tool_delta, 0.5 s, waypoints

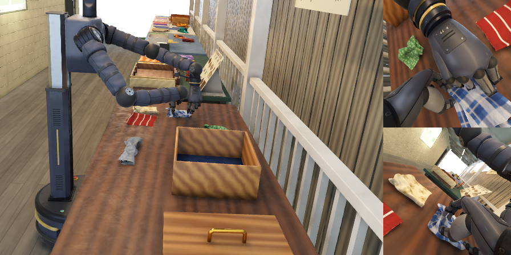R -56 634 2098, -5 91 41, -16 -41 90, 23, tips 15 28 124, 24 66 125, 7 66 125, -10 40 66, -22 39 59. L 37 634 2113, -10 90 41, -16 -43 89, 23, tips 15 -28 124, 24 -65 125, 6 -66 125, -10 -40 66, -22 -39 59. Base. Camera 686, 3 33 94, 100 -8 0

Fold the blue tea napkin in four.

R501507454528497519501t500500500i500500500m500500500r500500499l501500500 L493537468529502488501t500500500i500500500m500500500r500500499l501500500 B500500500
